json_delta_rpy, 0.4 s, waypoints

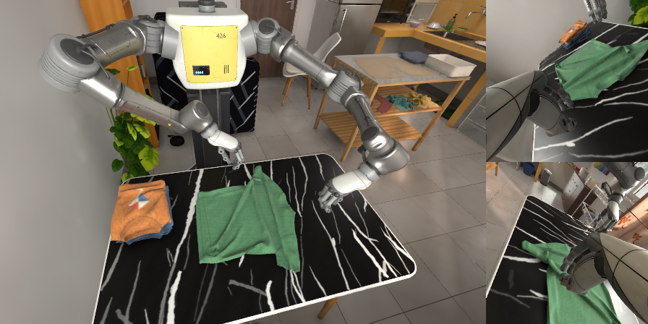R 454 18 865, 3 5 -100, 43 90 6, 4, tips 18 45 131, 24 63 134, 7 67 134, -11 71 131. L 705 308 856, 1 -5 -100, -5 100 -5, 23, tips 15 -31 134, 25 -71 135, 7 -71 135, -11 -71 131. Base. Camera 1094 -113 1461, -71 20 -67, 23 97 4

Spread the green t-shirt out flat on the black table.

{"right": {"position": {"x": 30.5, "y": 134.5, "z": -37.0}, "rotation": {"roll": -2.9, "pitch": 1.5, "yaw": 27.5}, "grip": 0.22, "thumb": {"thumb_x": -2.5, "thumb_y": -13.8, "thumb_z": 3.3}, "index": {"index_x": 0.4, "index_y": 6.6, "index_z": 2.0}, "middle": {"middle_x": 0.0, "middle_y": 3.7, "middle_z": 1.0}, "ring": {"ring_x": 0.0, "ring_y": -0.4, "ring_z": 0.0}}, "left": {"position": {"x": 10.0, "y": -101.3, "z": -37.4}, "rotation": {"roll": 3.2, "pitch": 0.4, "yaw": -5.1}, "grip": 0.23, "thumb": {"thumb_x": -0.2, "thumb_y": 0.3, "thumb_z": 0.0}, "index": {"index_x": 0.0, "index_y": 0.1, "index_z": 0.0}, "middle": {"middle_x": 0.0, "middle_y": -0.4, "middle_z": 0.3}, "ring": {"ring_x": 0.0, "ring_y": -0.1, "ring_z": 0.0}}}
